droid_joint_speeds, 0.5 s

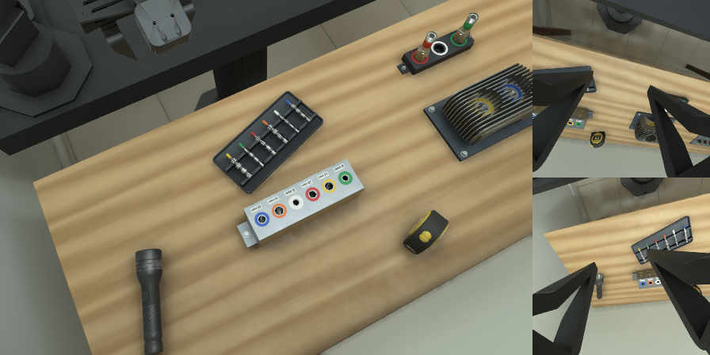R joints 41 -2 82 -3 99 37, 333 -252 261, 5 -3 -100, -5 100 -3, 60. L joints 63 28 49 -1 104 62, 286 44 208, 1 3 -100, 0 100 3, 66. Camera 731 -288 747, -30 16 -94, 46 89 1

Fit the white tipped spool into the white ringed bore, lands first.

[0.28, 0.00, 0.27, -0.33, -0.47, -1.11, 0.37, 0.00, 0.00, 0.00, 0.00, 0.00, 0.00, 0.00]
